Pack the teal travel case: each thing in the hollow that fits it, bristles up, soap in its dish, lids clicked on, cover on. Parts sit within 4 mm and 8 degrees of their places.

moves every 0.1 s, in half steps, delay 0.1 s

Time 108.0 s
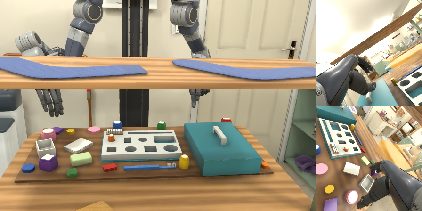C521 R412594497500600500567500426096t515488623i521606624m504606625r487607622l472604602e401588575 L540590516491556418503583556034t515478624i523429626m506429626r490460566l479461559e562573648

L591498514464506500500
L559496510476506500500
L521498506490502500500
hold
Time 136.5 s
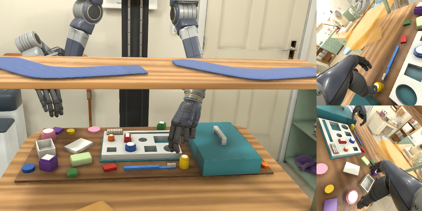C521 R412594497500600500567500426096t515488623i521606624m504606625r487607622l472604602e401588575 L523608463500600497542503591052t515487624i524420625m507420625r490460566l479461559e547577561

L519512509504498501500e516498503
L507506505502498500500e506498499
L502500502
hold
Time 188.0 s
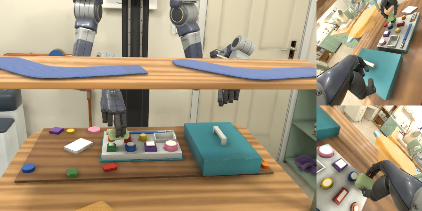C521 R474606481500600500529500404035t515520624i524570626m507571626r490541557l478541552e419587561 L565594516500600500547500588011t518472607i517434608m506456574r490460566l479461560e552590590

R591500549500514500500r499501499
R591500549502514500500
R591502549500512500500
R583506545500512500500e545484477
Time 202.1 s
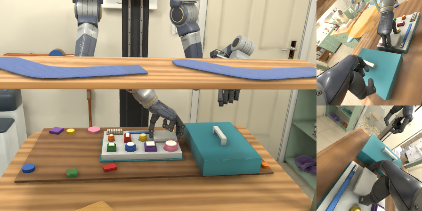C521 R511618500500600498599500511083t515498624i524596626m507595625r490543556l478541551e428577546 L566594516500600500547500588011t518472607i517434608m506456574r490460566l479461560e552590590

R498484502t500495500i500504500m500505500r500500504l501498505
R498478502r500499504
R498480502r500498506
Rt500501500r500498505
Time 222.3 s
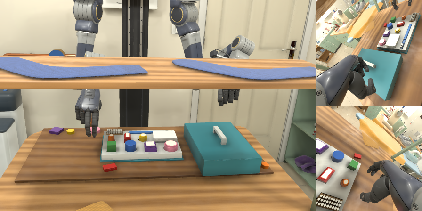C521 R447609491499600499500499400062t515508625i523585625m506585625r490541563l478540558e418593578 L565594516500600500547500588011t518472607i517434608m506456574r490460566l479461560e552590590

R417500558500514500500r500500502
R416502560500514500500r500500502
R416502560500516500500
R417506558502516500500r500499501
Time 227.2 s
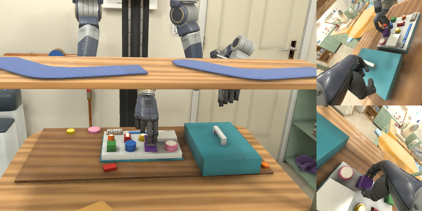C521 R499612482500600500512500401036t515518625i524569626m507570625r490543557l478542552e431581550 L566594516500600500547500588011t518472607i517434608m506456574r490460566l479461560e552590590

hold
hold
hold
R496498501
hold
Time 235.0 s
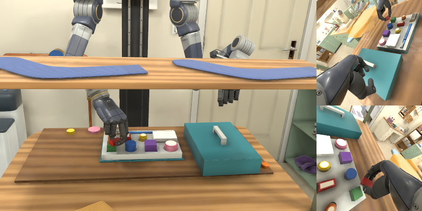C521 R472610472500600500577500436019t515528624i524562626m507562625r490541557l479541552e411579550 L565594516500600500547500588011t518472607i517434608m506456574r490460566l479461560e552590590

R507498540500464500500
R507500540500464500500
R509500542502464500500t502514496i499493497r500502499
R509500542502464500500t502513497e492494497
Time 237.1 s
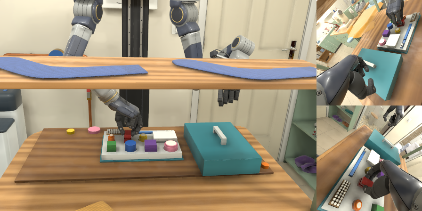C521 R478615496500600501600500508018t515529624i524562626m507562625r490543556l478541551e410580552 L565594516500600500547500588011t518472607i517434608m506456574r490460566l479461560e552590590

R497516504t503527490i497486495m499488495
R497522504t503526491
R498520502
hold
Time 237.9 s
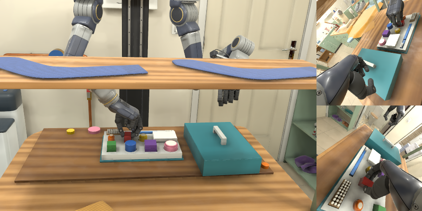C521 R478616497500600501600500508018t515528624i523561625m506561625r490543556l478541551e410580552 L565594516500600500547500588011t518472607i517434608m506456574r490460566l479461560e552590590

hold
R497494504
hold
Rt503525491i499487495
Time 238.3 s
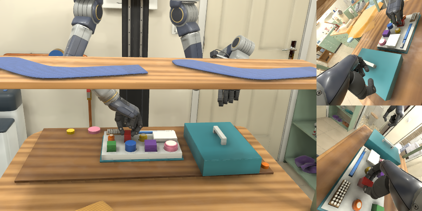C521 R478615497500600501600500508018t515528624i523561625m506562625r490543556l478541551e410580552 L565594516500600500547500588011t518472607i517434608m506456574r490460566l479461560e552590590

hold
Rt503525492i498487496
R498498500
hold
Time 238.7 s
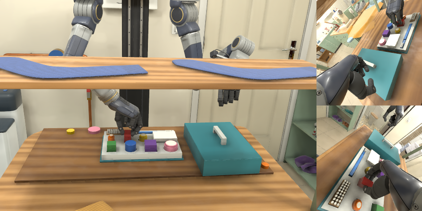C521 R478615496500600501600500508018t515528624i524561625m506562625r490543556l478541551e410580552 L565594516500600500547500588011t518472607i517434608m506456574r490460566l479461560e552590590

hold
Rt503523492i499488495m500489495
Rt502522493i499488496m500490496
R498504502t501512497i499494498m500495498
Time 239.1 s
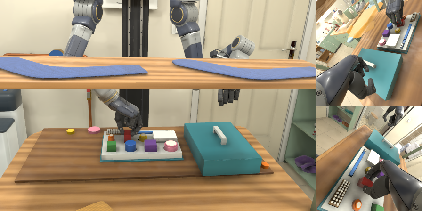C521 R478615496500600501600500508018t515528624i524561625m506562625r490543556l478541551e410580551 L565594516500600500547500588011t518472607i517434608m506456574r490460566l479461560e552590590

R498510502t500501500i499500500m499500500
R500510502t500499500i499502500m499501500
R500504502t500497500i499503500m499502500
R498498502t500497500i500504500m500504500
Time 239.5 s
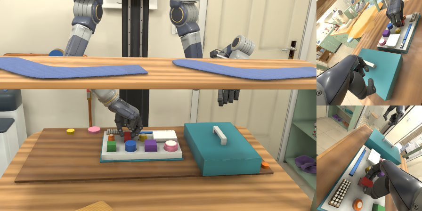C521 R478616496500600501600500508022t515526625i523563626m506563625r490543556l478541551e410580552 L565594516500600500547500588011t518472607i517434608m506456574r490460566l479461560e552590590

R498490502t500493500i500509500m500508500r500499502l500499501
R489478506498504500500t500487500i500516500m501516500r500496504l500498505
R469468515498510500500t501490500i500514500r500499505
R443470524500518500500r500499503
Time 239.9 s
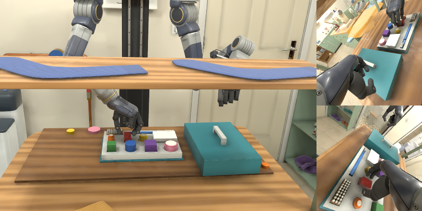C521 R476613497500600500600500506043t515517625i523575626m506575625r490541559l478540553e409581552 L565594516500600500547500588011t518472607i517434608m506456574r490460566l479461560e552590590

R421478533500524500500r500501504e469524560
R408486537500528500500i501500500l501500502
R406492538502530500500r500501503
R406496538502532500500r500500502
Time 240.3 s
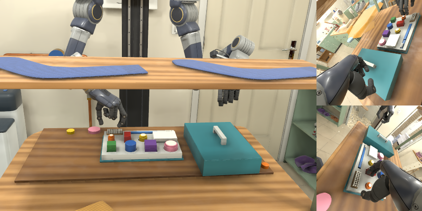C521 R459609504500600500599500487052t515513625i524580626m506581625r490541563l478539557e404586566 L565594516500600500547500588011t518472607i517434608m506456574r490460566l479461560e552590590

R404500538500530500500l500500502
R404504538500530502500r500499501
R406510538502530502500r500499501l500500502
R408518537502528500500r500499501
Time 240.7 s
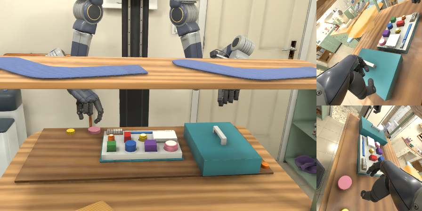C521 R438609512500600499593499463052t515513625i524580626m506581625r490541565l478539559e409592584 L565594516500600500547500588011t518472607i517434608m506456574r490460566l479461560e552590590

R413528533502528500500r500499501
R430538528502522502500
R456546519502514502500
R478540510
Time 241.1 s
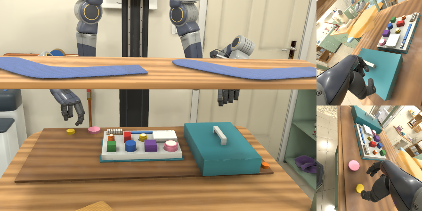C521 R422616518500600500585500447052t515513625i524580626m506581625r490540566l478539560e419595594 L565594516500600500547500588011t518472607i517434608m506456574r490460566l479461560e552590590

R491520505500502502500
hold
R500498502500500500500
hold
hold
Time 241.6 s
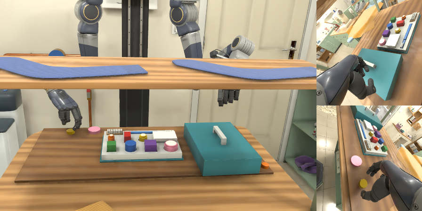C521 R420620519500600500584500445052t515513625i524580626m506581625r490540566l478539560e423595596 L565594516500600500547500588011t518472607i517434608m506456574r490460566l479461560e552590590

R500524502t500508500i500491500m500492500
R500544502t500512500i500488500m500488500
R500534502t500512500i500487500m500488500
R498514502t500511500i500493500m500490500
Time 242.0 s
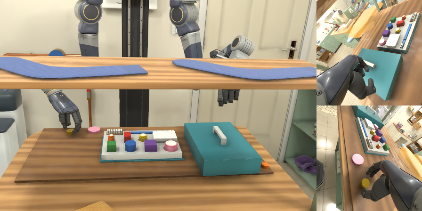C521 R420625519500600500584500445040t515519625i524573626m506574625r490540566l478539560e424595597 L565594516500600500547500588011t518472607i517434608m506456574r490460566l479461560e552590590

Rt499505500i500494500m500495500
Rt499506500m500496500
Rt500506498i499496499m500498499
Rt500512497i499495498m500496498r500501498l501500498
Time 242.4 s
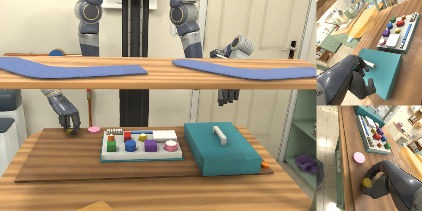C521 R420626519499600500584501445026t516524625i524565626m506565626r490540566l478539560e425595597 L565594516500600500547500588011t518472607i517434608m506456574r490460566l479461560e552590590

R500504500t500515496i499494498m500495498r500500497
R502500500t500515496l501500497
R502484500t501517495i499493498m499494498r500500497
R506464501r500500497l501500497
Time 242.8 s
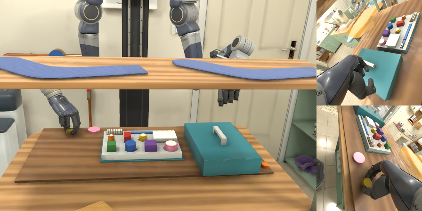C521 R420626519499600500584501445023t515526624i524564625m507564625r490540563l479539557e425595597 L565594516500600500547500588011t518472607i517434608m506456574r490460566l479461560e552590590

R519448497t501515496
R536442492500502500500r500500497l500500498
R560448484500506500500i498491497l500500498
R579460477500506500500
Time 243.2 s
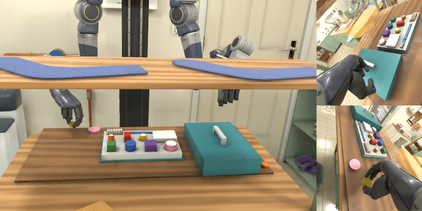C521 R424616518500600500583500445022t515527624i524565625m506564625r490540560l479539555e421595595 L565594516500600500547500588011t518472607i517434608m506456574r490460566l479461560e552590590

R592474476500506500500r500501498l500501498
R596484474498506498500e473498479
R598490473498508498500t501516496m500493497r500501498e471496470
R596496472498508500500
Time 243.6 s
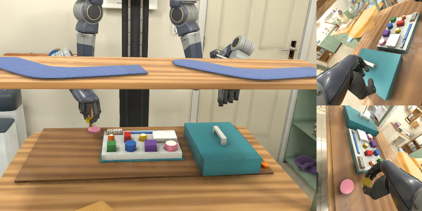C521 R444610512500600500581501441022t515527624i524564625m506564625r490541558l479540552e416595591 L565594516500600500547500588011t518472607i517434608m506456574r490460566l479461560e552590590

R598498475498506500500r499501499l500501499
R598500475498508498500
R598502473498508498500
R596502472500506500500r500502499
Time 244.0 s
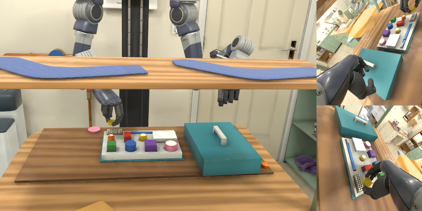C521 R465609506500600500577500436022t515527624i523564625m506564625r490541557l478541551e411592580 L565594516500600500547500588011t518472607i517434608m506456574r490460566l479461560e552590590

R590504473500506500500
R579506475498506498500
R562510482498506498500
R543512487
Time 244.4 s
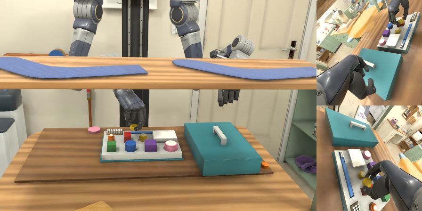C521 R486610499500600501574501433022t515527624i523564625m506564625r490543556l478541551e413588564 L565594516500600500547500588011t518472607i517434608m506456574r490460566l479461560e552590590

R521508494498502500500
hold
R498500502
hold
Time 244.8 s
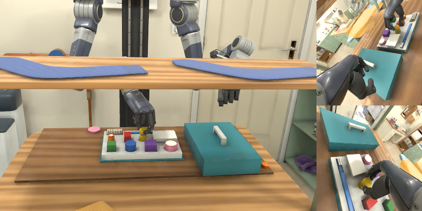C521 R492612498499600500573501432022t515527624i523564625m506564625r490543556l478541551e415586560 L566594516500600500547500588011t518472607i517434608m506456574r490460566l479461560e552590590

hold
hold
R498506502t502523492i499488496m500490496
R498512502t502528490i498485495m500488495
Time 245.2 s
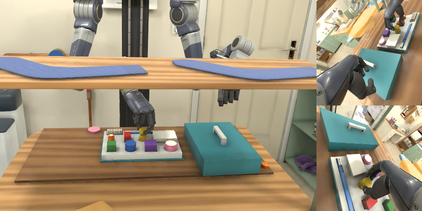C521 R492612498500600500573500432022t515527624i523564625m506564625r490543556l478541551e415587561 L565594516500600500547500588011t518472607i517434608m506456574r490460566l479461560e552590590

R498516502t502529489m500487494
R498516502i497485495
R498516502t503528490m500487495
R498514502e496500501
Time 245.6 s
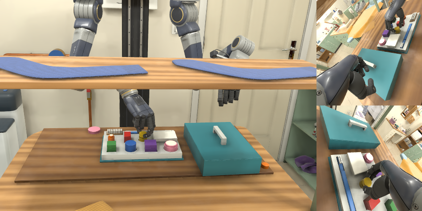C521 R492616497500600500573500432021t515528624i524564625m506564625r490543556l478541551e415587562 L565594516500600500547500588011t518472607i517434608m506456574r490460566l479461560e552590590

R498514502t503526491m500488495e496500501
R498518502t503525492i498486496e497502504
R498518502
Rt502523493i498489497m499490497
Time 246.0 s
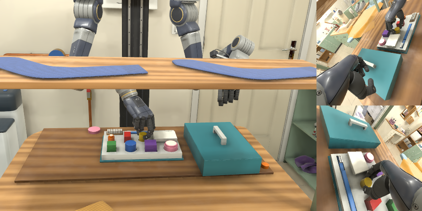C521 R492617497500600499573499432021t515527624i524563625m506563624r490543556l478541551e414587562 L565594516500600500547500588011t518472607i517434608m506456574r490460566l479461560e552590590

hold
Rm500491497
R498512502m500492497
R498498502
R497486504
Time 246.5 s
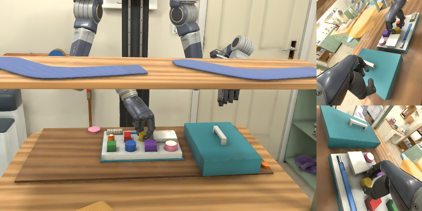C521 R492617497500600499573499432021t515527624i524563625m506563624r490543556l478541551e414587562 L565594516500600500547500588011t518472607i517434608m506456574r490460566l479461560e552590590

R498486502
hold
Rt503522493
hold
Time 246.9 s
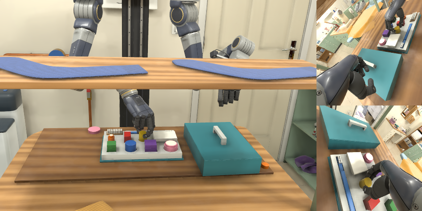C521 R492615497500600500573500432022t515527624i523564625m506564625r490543556l478541551e414587561 L565594516500600500547500588011t518472607i517434608m506456574r490460566l479461560e552590590

R500498502
hold
hold
hold
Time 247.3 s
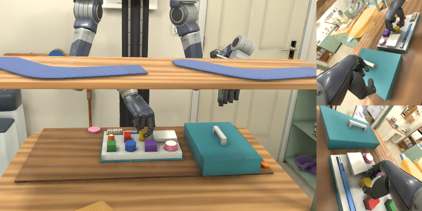C521 R492615497500600500573500432022t516527624i523564625m506564625r490543556l478541551e414587561 L565594516500600500547500588011t518472607i517434608m506456574r490460566l479461560e552590590

R497506504t501511497i499494498m500495498
R497512504t499500500i500499500m500499500
R500508502t500499500i500502500m500502500
Rt500498500i500503500m500503500
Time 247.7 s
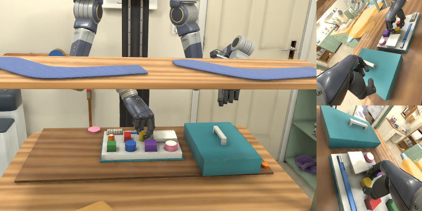C521 R492617498500600500573500432024t515525625i524564626m506564625r490543556l478541551e415587562 L565594516500600500547500588011t518472607i517434608m506456574r490460566l479461560e552590590

R500494502t500497500i500504500m500504500
R495484503t500493500i500509500m500508500r500499502l500499502
R484470509t500486500i500516500m500516501r500497503l500499504
R466462518t500482500i500520500m500521501r500499505l500499503
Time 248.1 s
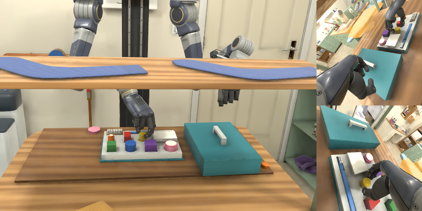C521 R491615498500600500573500432035t515521625i524571626m506570625r490542557l478541552e414587562 L566594516500600500547500588011t518472607i517434608m506456574r490460566l479461560e552590590

R444466531r500499503l501499505
R424476539r500500502l501499504
R415486544r500501504l501499504
R413494546m501501500r500501504l500500502
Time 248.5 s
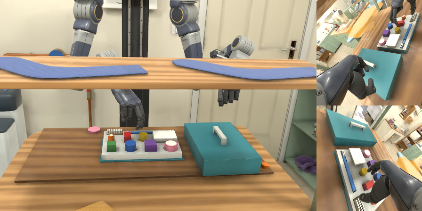C521 R478608505500600500573500432069t515505625i524589626m506589626r490541561l479539557e412590571 L565594516500600500547500588011t518472607i517434608m506456574r490460566l479461560e552590590

R414498548502500500500l500500502
R415502546r500499502
R415508546
R417516546
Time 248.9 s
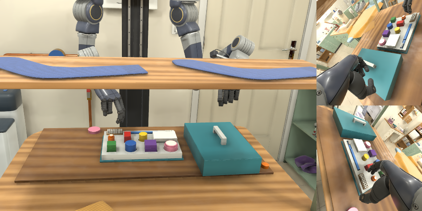C521 R459608514501600500573499431070t515504624i524589626m507590626r490541565l478539560e419595592 L565594516500600500547500588011t518472607i517434608m506456574r490460566l479461560e552590590

R421528543r500499501
R431540537
R453548524
R475548514
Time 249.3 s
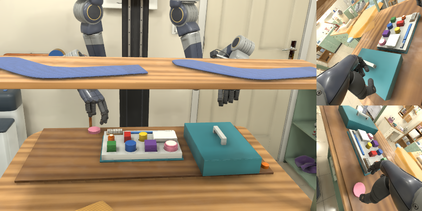C521 R444615523501600500573499431070t515504624i524589626m507590626r490540566l478539560e435593606 L565594516500600500547500588011t518472607i517434608m506456574r490460566l479461560e552590590

R488530508
hold
hold
hold
R500522502t500508500i500492500m500492500e515496505
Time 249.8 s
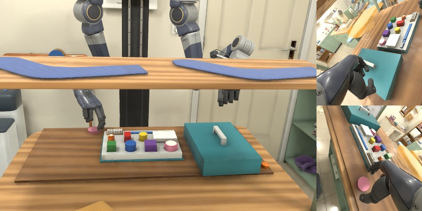C521 R442620524500600500573500432070t515504624i524589626m507590626r490540566l478539560e439592609 L565594516500600500547500588011t518472607i517434608m506456574r490460566l479461560e552590590

R498544502t500512500i500489500m500488500
R498534502498500500500i500489500m500488500
R500514502t500510500m500494500
Rt500503500i500495500m500494500
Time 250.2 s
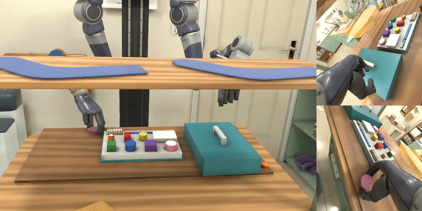C521 R442626524500600500573500432051t515514625i524579626m507580626r490540566l478539560e443591610 L565594516500600500547500588011t518472607i517434608m506456574r490460566l479461560e552590590

Ri500496500
Rt500504500
hold
R498504502t501513498i499493499m499494498r500500499l501500499
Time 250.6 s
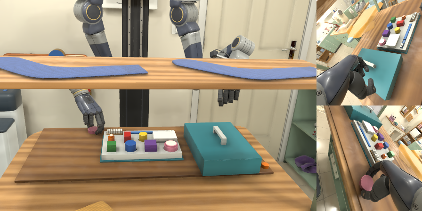C521 R442626524500600500573500432045t515515625i524575626m507575626r490540566l478539560e443591610 L565594516500600500547500588011t518472607i517434608m506456574r490460566l479461560e552590590

R498500502t502526494i499487497m499488496r500500497l501500497
R498484500t503531492i499484496m499486495
R502464498t502524495i499486497m500489497r500500497
R515448495t501517497i499489498m500491498r500500497l501500497
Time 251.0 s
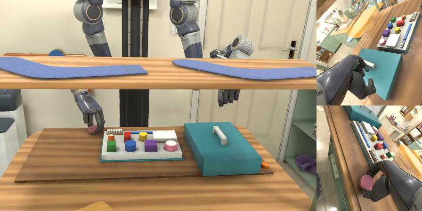C521 R442624524500600500573500432040t515518624i524573625m506573625r490540564l479539557e442591610 L565594516500600500547500588011t518472607i517434608m506456574r490460566l479461560e552590590

R531444487500498500500t500511498i498493499m501494499r500500497
R552450473500496500500t500510498m500495499r500500497
R570460462500494500500t500509499i499494499r500500497l500500498
R581472457500494498500t500509499m500496499l500500498
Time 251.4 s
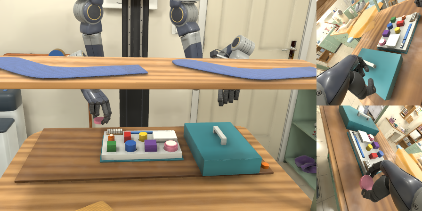C521 R451613519499600500574500433041t515517624i524573625m506573625r490540560l480539555e432594604 L566594516500600500547500588011t518472607i517434608m506456574r490460566l479461560e552590590

R587482454500494498500t500511499m500495499r500501497l500500498
R589490455500494498500t500512498l500501498
R589496455498494498500i499493499
R590498453498494498500r499501499
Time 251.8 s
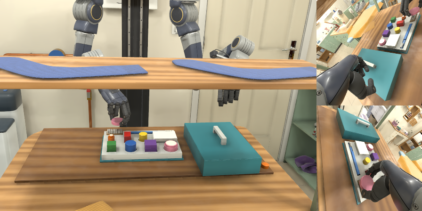C521 R470609509499600501577501437041t514517624i524573625m506573625r491540557l479540552e413593583 L565594516500600500547500588011t518472607i517434608m506456574r490460566l479461560e552590590

R590498453498494498500t501511499l500501499
R590498453498496498500r499501499
R590498453498496498500e526458409
R589500455498494498500
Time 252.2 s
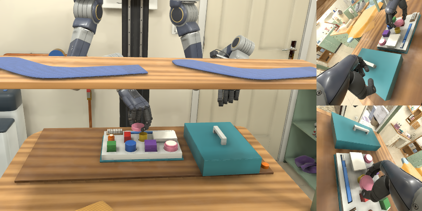C521 R490609498499600501580501440041t514516624i524573625m506573625r490541556l478541551e412586561 L565594516500600500547500588011t518472607i517434608m506456574r490460566l479461560e552590590

R587502454498494498500t501511499i499495499r500502500l500501500
R583504458498494498500t501510499m501496499
R574504462498494498500t501509499
R556508469
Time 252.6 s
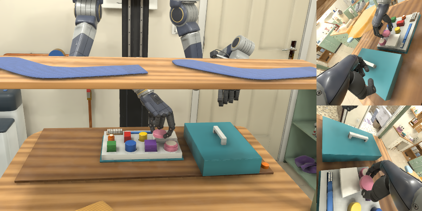C521 R509610488499600501583501444042t515516625i524573625m506573625r490543556l478542551e422576544 L566594516500600500547500588011t518472607i517434608m506456574r490460566l479461560e552590590

R538512478498498498500m500497499
R518510489
hold
hold
